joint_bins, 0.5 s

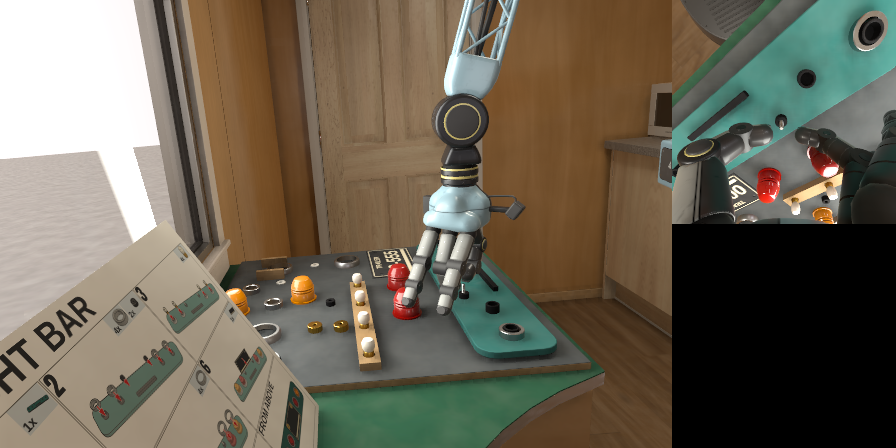R joints -9 33 -1 131 2 16 -58, 533 67 54, 1 0 -100, 44 90 1, 26, tips 0 -26 158, 30 125 157, 0 24 160, -30 125 157. Torso joints 591. Base. Camera 550 847 381, 24 -94 -26, -97 -22 -9

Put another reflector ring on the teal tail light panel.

123 143 134 78 118 163 111 75 128 120 128 128 128 128 128 136 128 128 128 128 128 128 128 128
